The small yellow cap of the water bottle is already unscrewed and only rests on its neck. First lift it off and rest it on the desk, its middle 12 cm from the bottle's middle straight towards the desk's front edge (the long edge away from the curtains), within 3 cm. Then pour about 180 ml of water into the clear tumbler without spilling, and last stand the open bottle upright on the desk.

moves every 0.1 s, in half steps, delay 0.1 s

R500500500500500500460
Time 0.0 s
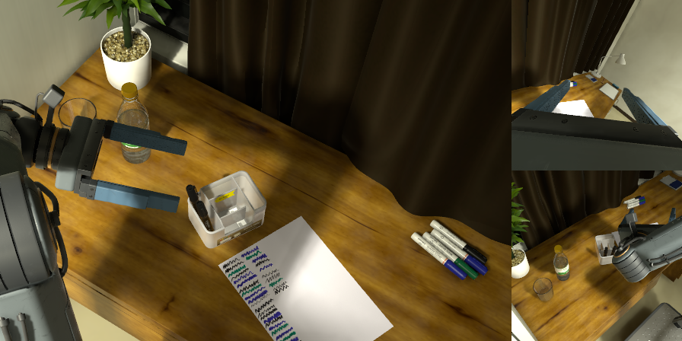C556 R490741405598519491497469405128e450662333

R495506508501496503460
R486516525501490506460
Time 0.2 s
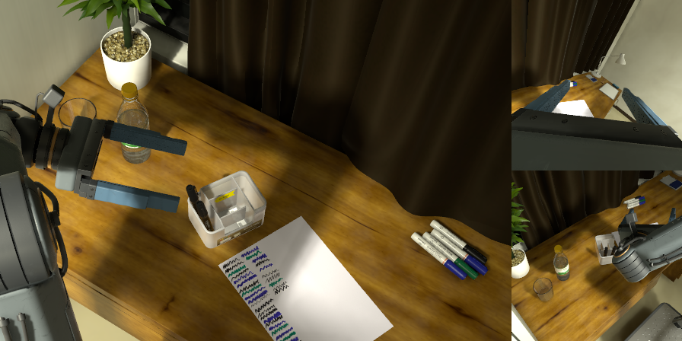C556 R490741405598519491498469405128e450662333

R474528543501484510500
R463540560501478517460
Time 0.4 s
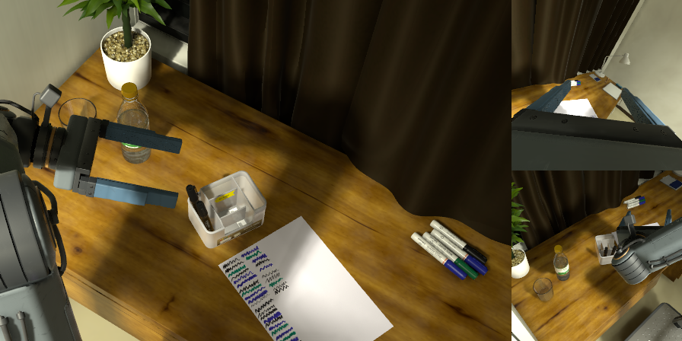C556 R488744409598522496503470405112e450662334

R457548570501474520469
R453552575501470520500
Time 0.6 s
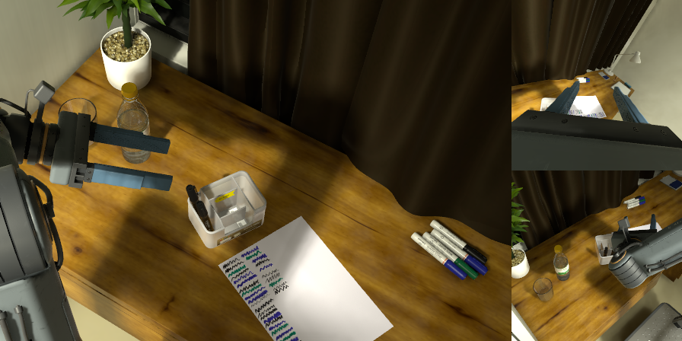C556 R484748416596528505513470405073e449662335

R451554578503468521500
R452552576502468523500
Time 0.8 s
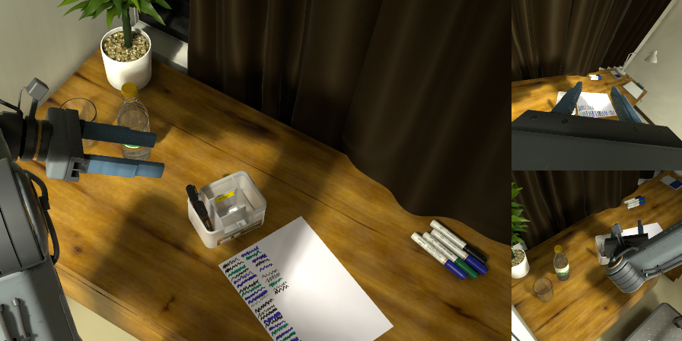C556 R478754424592535515526472407070e447663337

R450552577502468523500
R447552577502470523500
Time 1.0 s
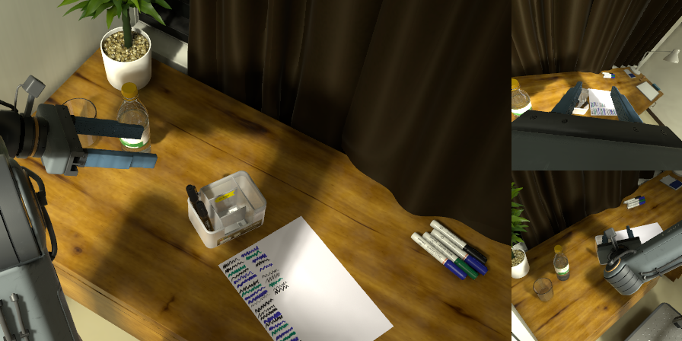C556 R473760433587542526538475411070e446663339

R447552577502470523500
R448552576503468521500
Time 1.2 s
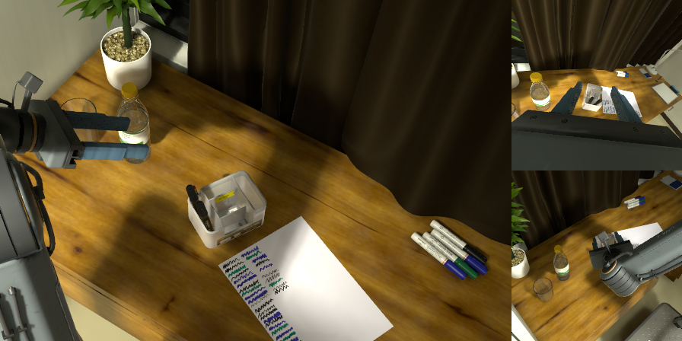C556 R467766442580549535550479416070e445664341

R448550576503468521500
R445550576502468523500
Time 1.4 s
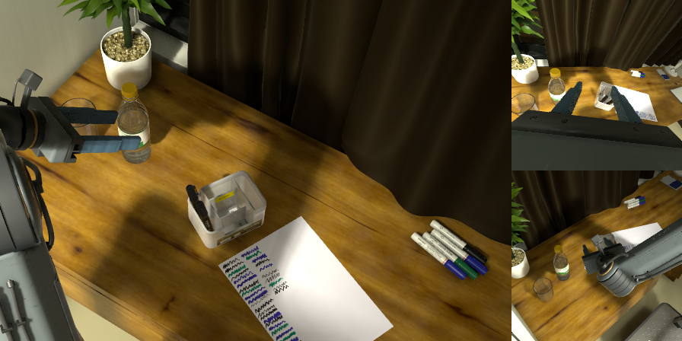C556 R461772450571554544560484422070e444664343

R448548571502468523500
R452544566503470521500
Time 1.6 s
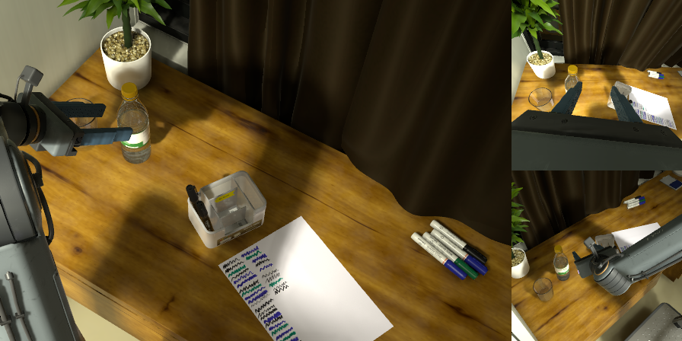C556 R456778458561560552570490429070e444665346

R459536555503476517500
R472526539501484513500
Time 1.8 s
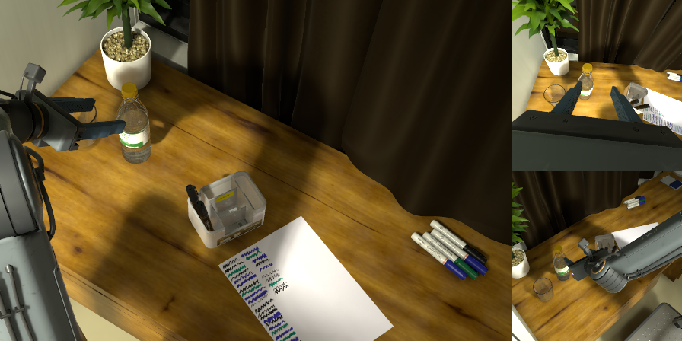C556 R450783465551563558577496436070e444666349

R486514522500490507500
R495506508
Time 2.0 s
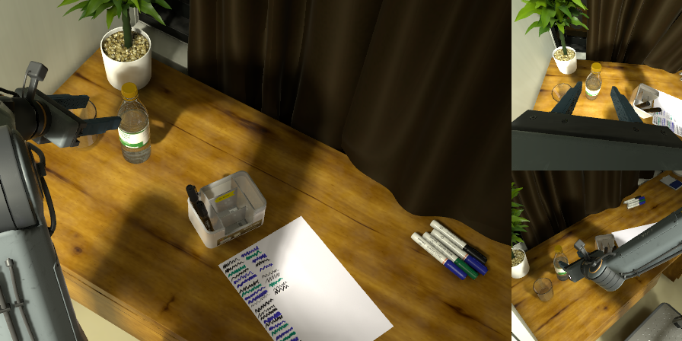C556 R448785469546565560580499440070e443667351

R499500502502498501500
hold
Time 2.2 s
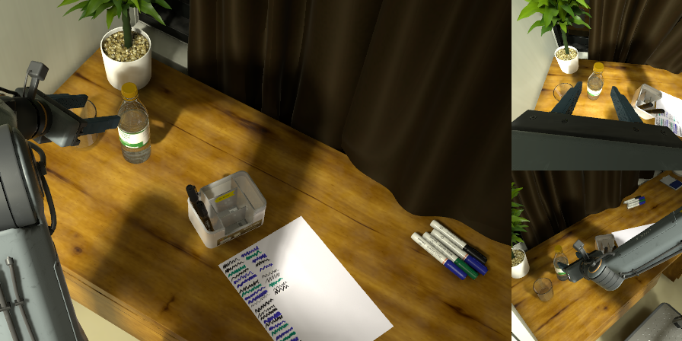C556 R448786469545565561581499441070e443667352

hold
R504500508
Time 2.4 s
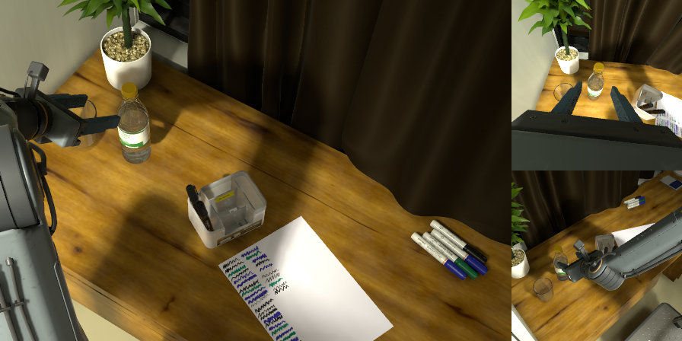C556 R448786469545565561581500441070e443667352

R513502520
R524504537
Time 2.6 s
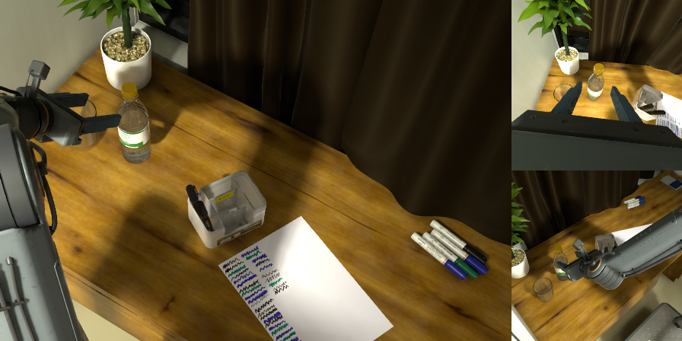C556 R449786471545565561581500441070e444668353

R532504550
R536504555
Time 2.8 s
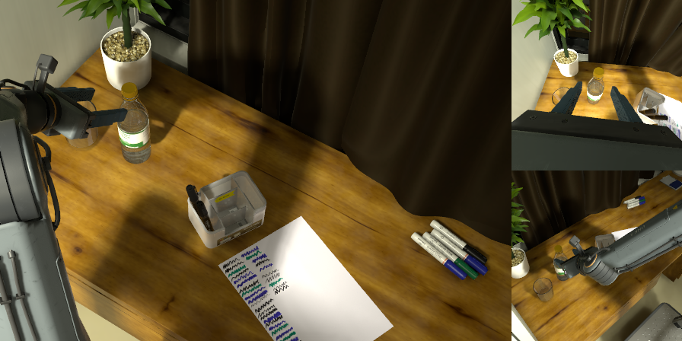C556 R451786475545565561581500441070e444668355

R534502554
R530500546
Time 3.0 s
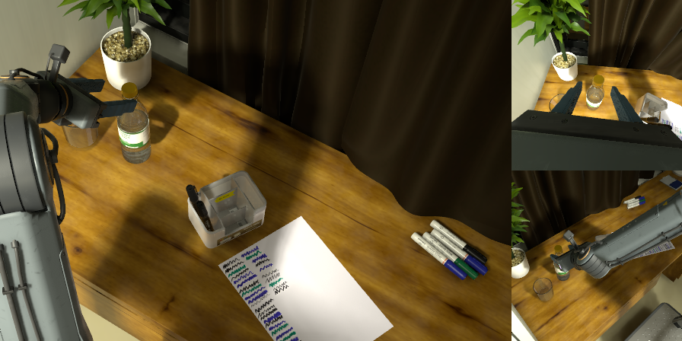C556 R455787481545565561581500441070e445670359

R522500531
R512500518
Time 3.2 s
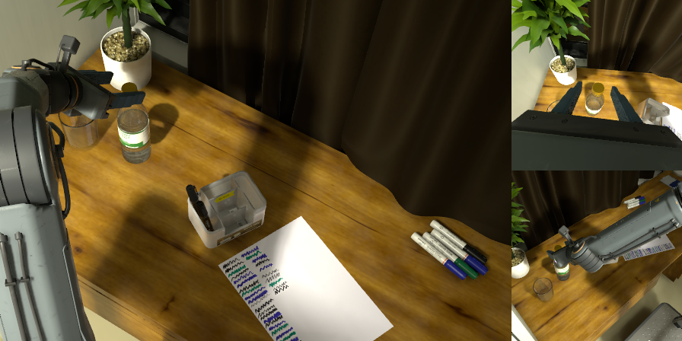C556 R458787486545565561581500441070e445671362

hold
hold
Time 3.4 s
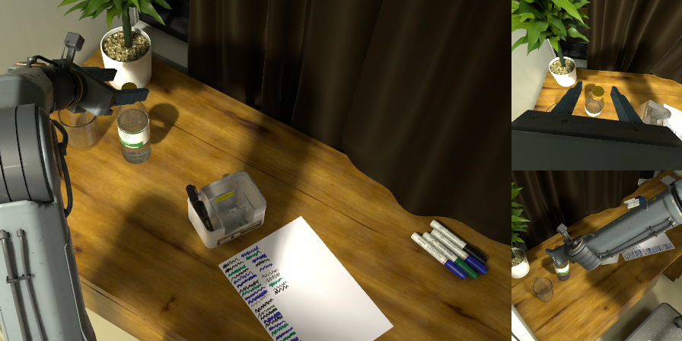C556 R459787487544565561581500441070e446672364

R501498498500500500460
R504498501500500500460
R506500502500500500460
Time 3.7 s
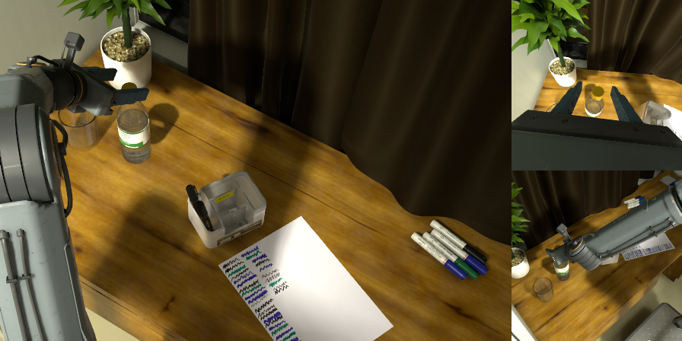C556 R459787487544565561581500441070e446672364

R503500502
hold
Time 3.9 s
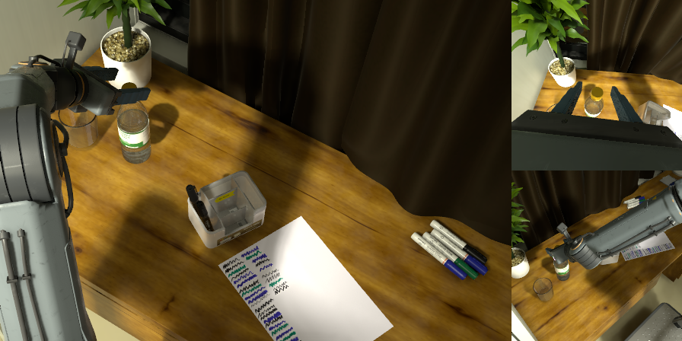C556 R460787487544565561581500441070e446672364

R500500500500500500471
hold
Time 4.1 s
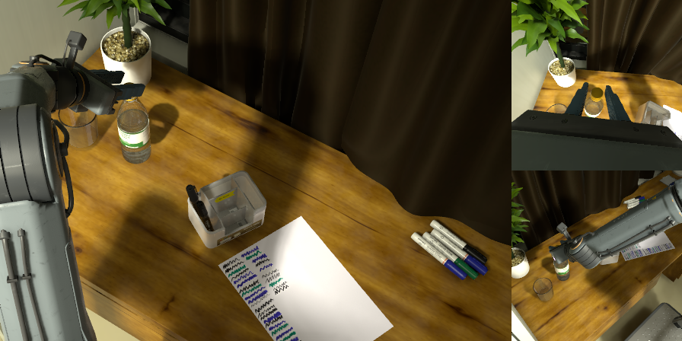C556 R460787488544565561581500441031e446672364

hold
R500498500
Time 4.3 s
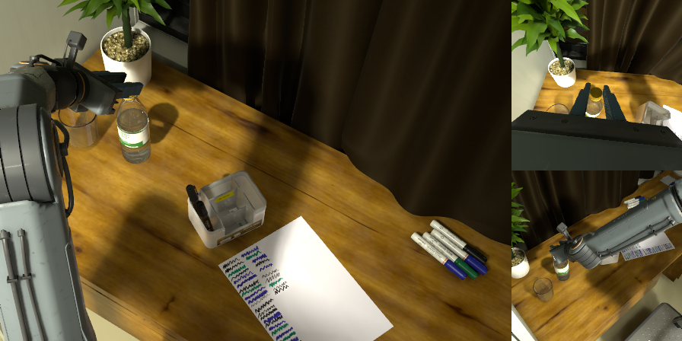C556 R460787488544565561581500441031e446672364

R500490500
R500480500
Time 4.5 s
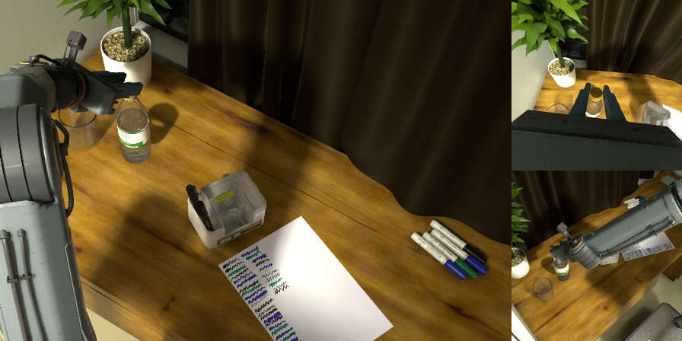C556 R460787488544565561581500441031e446672364

R499466497
R494458491
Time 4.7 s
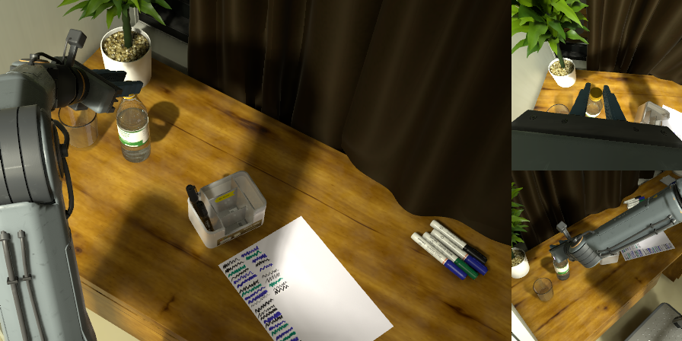C556 R460785488544566561581500441031e447671363

R478476464
R464504438
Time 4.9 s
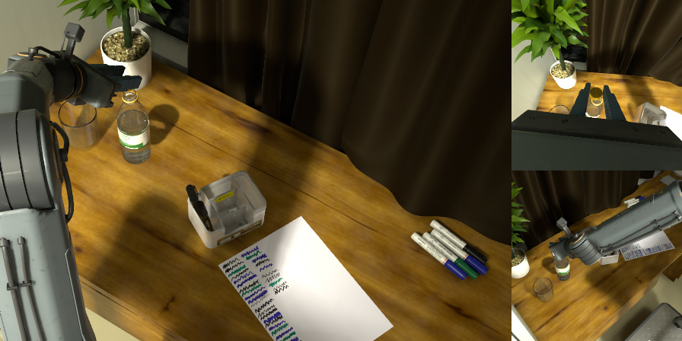C556 R460780487544565561581500441031e447670360

R456524425
R454538424
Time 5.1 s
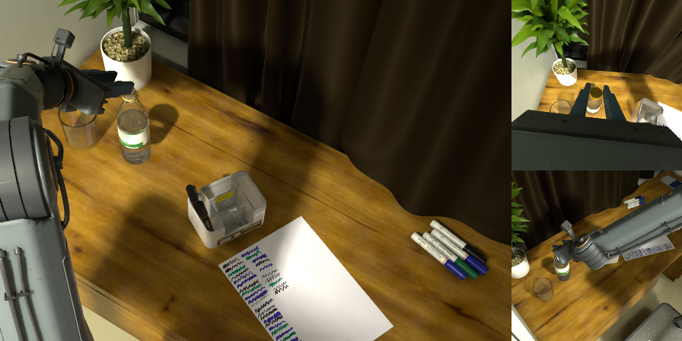C556 R454781478544565562581500441031e445667353

R461560436
R471580452
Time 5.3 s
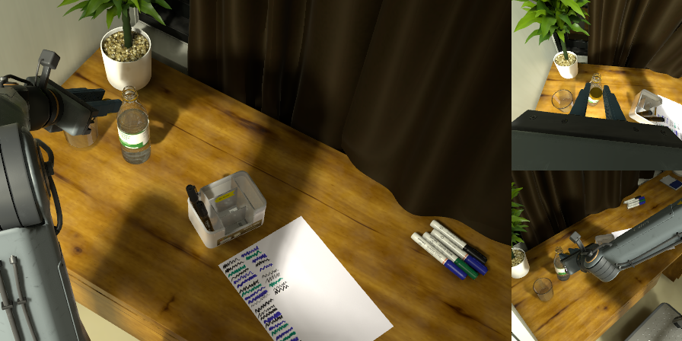C556 R450784472545565562581500441031e445667352

R481594471
R488600482
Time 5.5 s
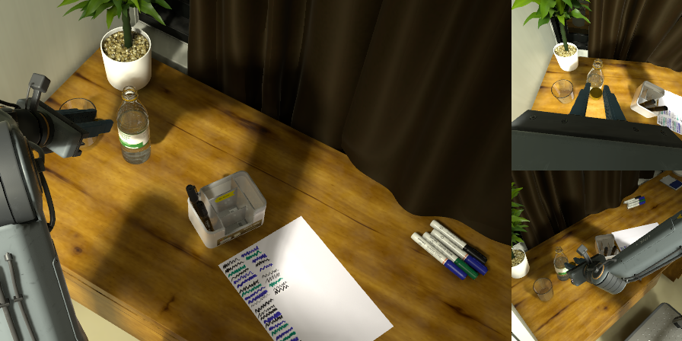C556 R447793466545565561581500441031e442668355

R492604490
R493600493
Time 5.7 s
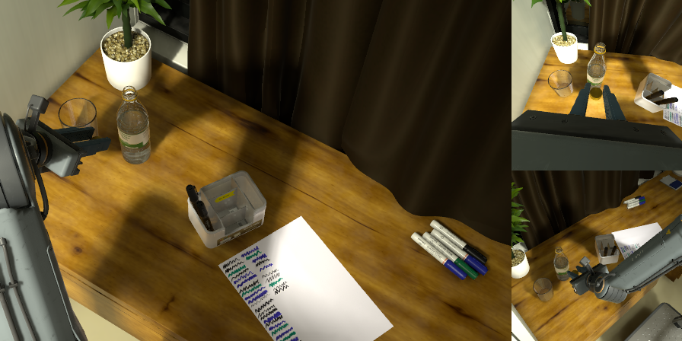C556 R446804464545565561581500441031e438672361

R494600494
R496598495
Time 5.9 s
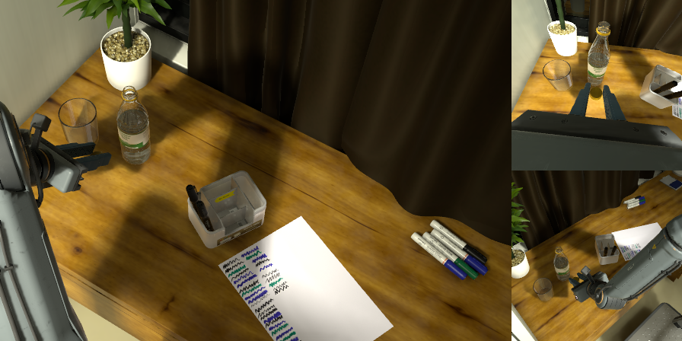C556 R445815463545565561581500441031e434677369

R498586496
R498570496
